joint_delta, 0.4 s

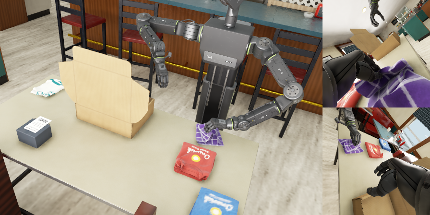R joints 107 91 -118 138 79 -46 4, 370 -245 222, 0 0 -100, 71 71 0, 44, tips 13 11 104, 18 68 106, 3 68 105, -11 68 102, -23 70 92. L joints 59 49 -113 99 50 24 4, 416 60 47, 22 -57 -79, -29 74 -61, 0, tips 13 -31 105, 18 -42 106, 7 -43 106, -11 -39 103, -23 -40 92. Torso joints 787. Base. Camera 1671 240 1031, -77 -28 -58, -40 91 9

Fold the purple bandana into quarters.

Rt500499500l500500500 L499496506502504493497500t503468484i498517492m498510495r500500499l500500500 B500500500
